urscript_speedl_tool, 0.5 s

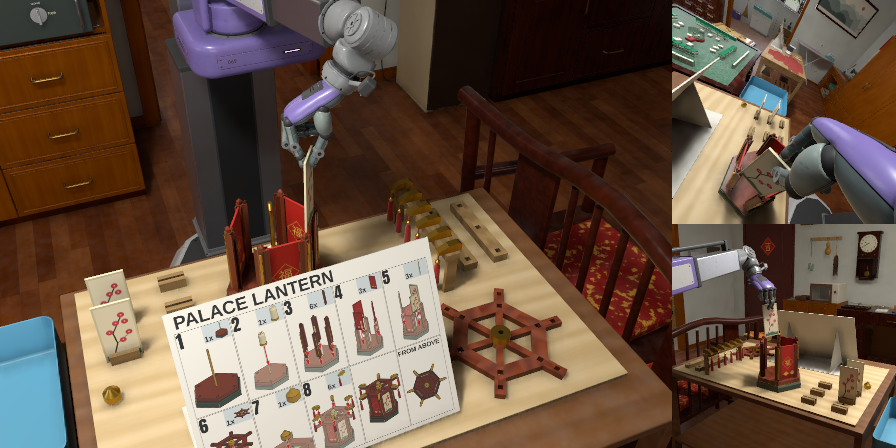R -51 680 993, 4 99 -14, -100 3 -7, 0, tips 17 42 122, 21 57 121, 5 54 120, -8 31 78, -18 32 70. Base. Camera 1803, 0 64 77, 100 1 0

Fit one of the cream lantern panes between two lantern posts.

speedl(in_tool([-0.008, 0.000, 0.016, 0.00, 0.00, 0.00]), a=5)
rq_move(255)
set_thumb([0.000, 0.000, 0.000])
set_index([0.000, 0.000, 0.000])
set_middle([0.000, 0.000, 0.000])
set_ring([0.000, 0.000, 0.000])
set_little([0.000, 0.000, 0.000])
set_base([0.000, 0.000, 0.000])
